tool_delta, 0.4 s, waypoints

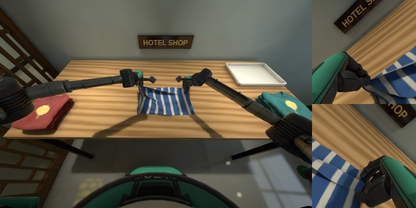R 194 495 494, -1 100 4, -1 -4 100, 32, tips 15 23 124, 21 71 125, 4 70 125, -13 71 122, -28 73 109. L -92 444 482, 2 98 22, -6 22 -97, 0, tips 14 -43 125, 21 -51 126, 3 -49 126, -13 -47 121, -28 -49 109. Base. Head 0 48. Camera 1326, 0 80 60, 100 0 0

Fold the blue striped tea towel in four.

R500500500500500500501t500500500i500500500m500500500r500500500l500500500 L495476524489500498500t504471487i499517493m502509495r500500500l500500500 B500500500
